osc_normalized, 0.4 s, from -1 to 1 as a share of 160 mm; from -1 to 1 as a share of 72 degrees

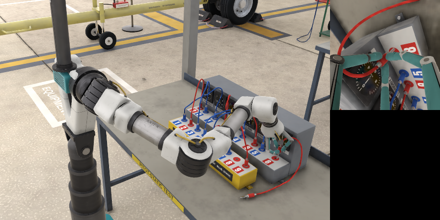R 677 -492 144, 51 5 -86, -50 82 -26, 11, tips 0 -13 199, 8 4 199, -13 8 199. Base. Camera -407 -1242 1020, 49 72 -49, 83 -56 1

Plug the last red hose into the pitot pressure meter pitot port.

[-0.005, -0.007, 0.001, 0.000, 0.000, 0.000, 1.00, 0.000, 0.000, 0.000, 0.000, 0.000, 0.000, 0.000, 0.000, 0.000, 0.000, 0.000, 0.000]
